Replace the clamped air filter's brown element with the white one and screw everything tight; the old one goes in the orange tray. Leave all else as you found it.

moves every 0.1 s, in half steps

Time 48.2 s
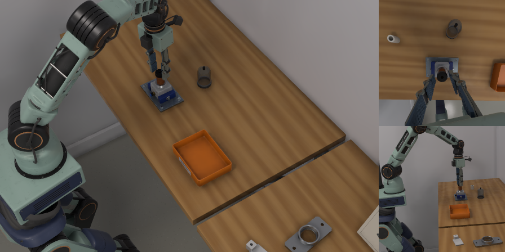C551 R465845590500600500570500429042e435734518

R500500500500582500500
R500500500500600500500
R500500500500606500500
R500500500499610498500
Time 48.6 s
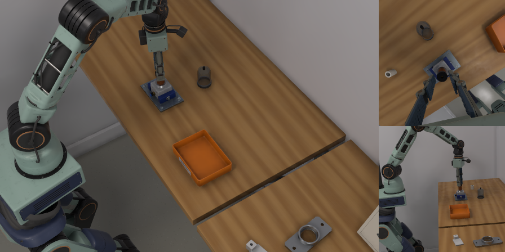C551 R465845590500600501506501400042e430732522

R500500500499608498500
R500500500500608500500
R500498500500610500500
R500498500500610500500
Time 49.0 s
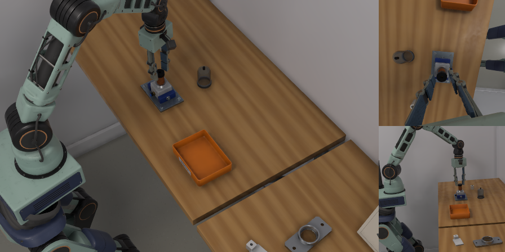C551 R465845590500600500438500421042e425730526

R500500500500608500500
R499500498498608501500
R498500501497610499500
R500500500499608498500
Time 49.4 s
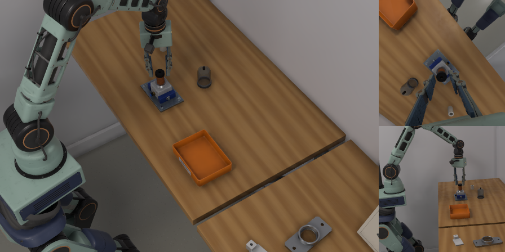C551 R465845590500600500400500504042e420729530

R500500500500608500500
R500500500500610500500
R500500500499608498500
R500500500499610498500
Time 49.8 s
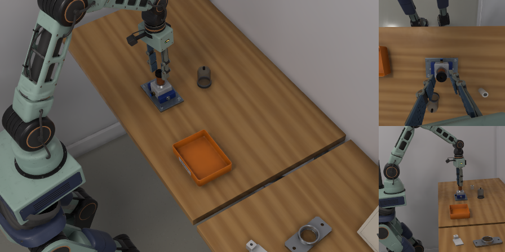C551 R465845590500600500436500577042e416728534

R500500500500608500500
R500500500500608500500
R500500500499610498500
R500500500499608498500
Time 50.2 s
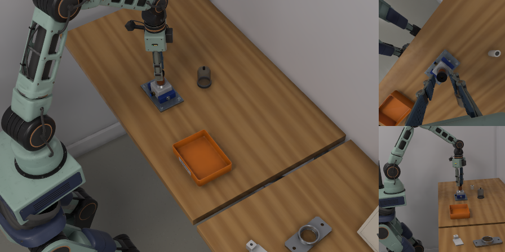C551 R465845590500600500514500599042e413728537

R500500500500608500500
R500500500500608500500
R500500500499608498500
R500500500499608498500
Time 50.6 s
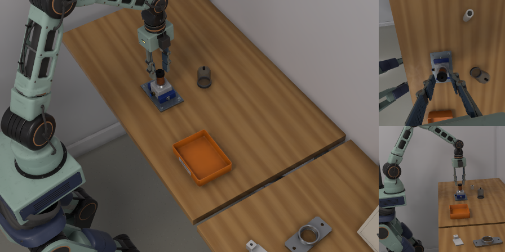C551 R465845590500600500582500557042e409729540

R500500500500608500500
R500500500500610500500
R500500500499610498500e487502513
R498502501499606498500
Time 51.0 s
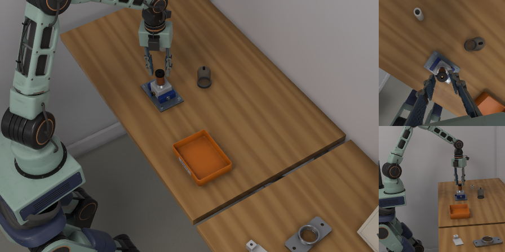C551 R465845590500600500597500477042e406729544

R500502500500592500500
R500500500500570500500
R500498500500538500500
R500500500500512500500
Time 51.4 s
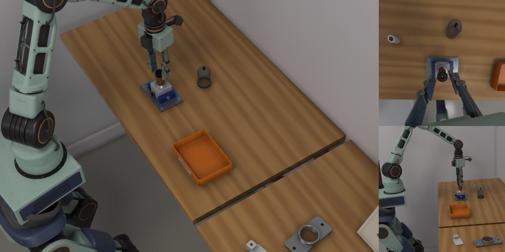C551 R465845590500600500572500431042e404730546

hold
R500500500500500500460
R498500501500500500460
R500500500500500500460
